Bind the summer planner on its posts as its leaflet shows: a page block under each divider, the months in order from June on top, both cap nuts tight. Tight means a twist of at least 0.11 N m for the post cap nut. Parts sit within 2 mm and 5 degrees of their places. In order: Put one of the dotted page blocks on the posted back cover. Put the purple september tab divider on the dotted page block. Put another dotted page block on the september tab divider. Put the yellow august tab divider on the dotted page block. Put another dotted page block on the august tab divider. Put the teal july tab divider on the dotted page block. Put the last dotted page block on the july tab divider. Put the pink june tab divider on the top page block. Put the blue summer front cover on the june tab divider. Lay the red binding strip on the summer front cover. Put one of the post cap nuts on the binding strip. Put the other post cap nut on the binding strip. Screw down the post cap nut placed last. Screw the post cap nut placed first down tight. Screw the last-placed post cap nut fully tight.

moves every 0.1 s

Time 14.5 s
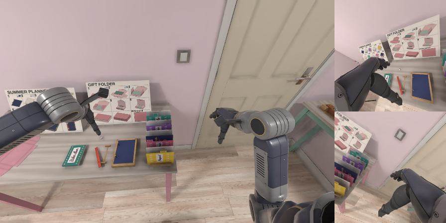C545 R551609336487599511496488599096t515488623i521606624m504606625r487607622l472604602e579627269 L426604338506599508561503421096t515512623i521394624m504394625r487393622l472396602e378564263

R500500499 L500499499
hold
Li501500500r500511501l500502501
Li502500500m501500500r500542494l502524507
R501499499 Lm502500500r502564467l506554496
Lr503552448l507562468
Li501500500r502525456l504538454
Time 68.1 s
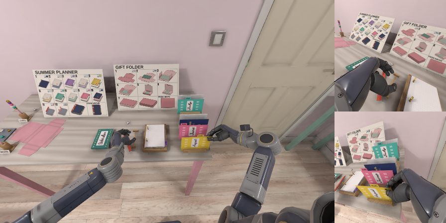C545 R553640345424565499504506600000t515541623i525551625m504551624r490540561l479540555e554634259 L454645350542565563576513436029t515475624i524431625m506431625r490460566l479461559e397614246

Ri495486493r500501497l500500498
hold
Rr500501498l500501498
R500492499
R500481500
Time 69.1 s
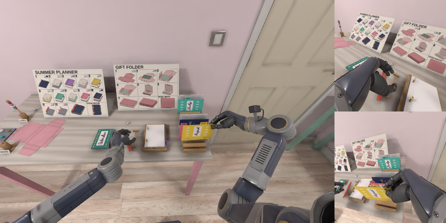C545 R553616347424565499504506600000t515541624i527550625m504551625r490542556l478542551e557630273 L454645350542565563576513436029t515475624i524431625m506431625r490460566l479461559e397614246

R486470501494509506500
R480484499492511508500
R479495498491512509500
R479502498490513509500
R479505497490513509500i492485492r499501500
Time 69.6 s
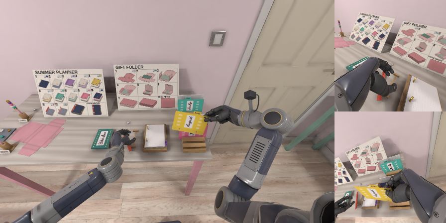C545 R543608348416554507522523595000t515541624i527550625m504551625r490542556l478542551e553630272 L454645350542565563576513436029t515475624i524431625m506431625r490460566l479461559e397614246

R479506497491513509500
R479506497491513509500
R478505497491513509500
R478505497491513509500
R479505496490513508500
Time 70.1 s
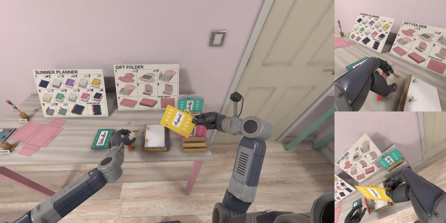C545 R530611347411542520539544581000t515541623i525550625m504551625r490543556l478542551e550633262 L454645350542565563576513436029t515475624i524431625m506431625r490460566l479461559e397614246

R479505496490513508500
R479505497491514509500
R478505497491513509500
R478505496490513509500
R479505497490513509500
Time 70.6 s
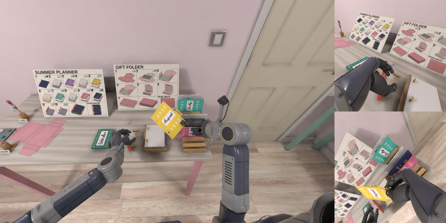C545 R518613346412532536548565559000t515541623i525550625m504551625r490543556l478542551e548635256 L454645350542565563576513436029t515475624i524431625m506431625r490460566l479461559e397614246

R479505497491513509500
R478505497491513508500
R478505496490513509500
R478506496490513509500
R479508497491513509500
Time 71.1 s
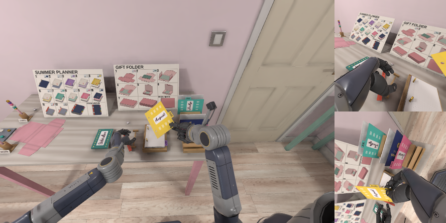C545 R506617345419527552548581533000t515541623i525550625m504551625r490543556l478542551e547635255 L454645350542565563576513436029t515475624i524431625m506431625r490460566l479461559e397614246

R480510497491513509500
R482513497490513509500
R482516497490513508500
R485522497491513508500i494483491
R489530497491512508500
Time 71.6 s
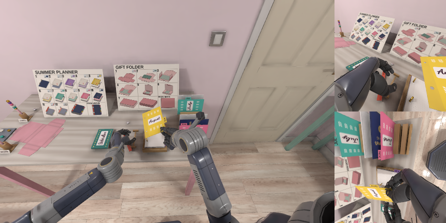C545 R496625345430525567539592506000t515541623i524550625m504551625r490543556l478542551e546635254 L454645350542565563576513436029t515475624i524431625m506431625r490460566l479461559e397614246

R494536497492510507500
R498536498494509506500
R500528499496506505500
R501517499498503503500
R502508499499502501500
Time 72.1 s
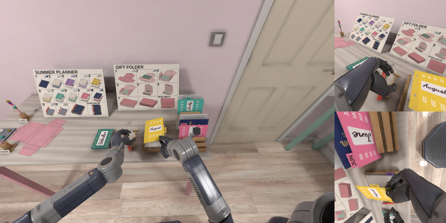C545 R494641345437525573529595492000t514541623i524551625m504551625r490543556l478542551e550635248 L454645350542565563576513436029t515475624i524431625m506431625r490460566l479461559e397614246

hold
hold
hold
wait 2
R501505500500500505500
R501510500501500508500
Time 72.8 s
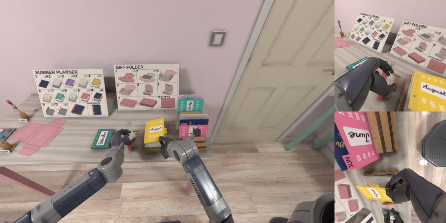C545 R495643345437524574526596491000t514541623i524551625m504551625r490543556l478542551e551635247 L454645350542565563576513436029t515475624i524431625m506431625r490460566l479461559e397614246

R501508500501500506500t503529485
R501504499
R501504499500500499500
R500504499500500497500
R499503499499500495500
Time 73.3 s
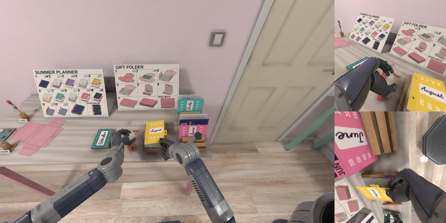C545 R495647345436522574523597492000t514541623i524551625m504551625r490543556l478542551e552635245 L454645350542565563576513436029t515475624i524431625m506431625r490460566l479461559e397614246

R498501499498500493500
R498499500497501491500
R498499500497501491500
R499499500498500495500
hold
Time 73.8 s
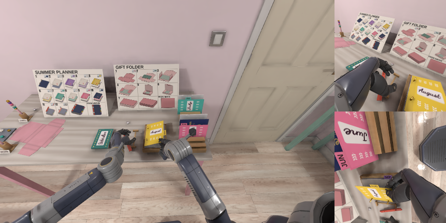C545 R494647345440533573536592487000t514541623i524550625m504551625r490543556l478542551e548635250 L454645350542565563576513436029t515475624i524431625m506431625r490460566l479461559e397614246

hold
hold
hold
R500498499495501495500t501515494i497491496m501493496
R499497499489503490500t501500500i500499500m500499500
R500498499487504488500t500498500i500501500m500501500
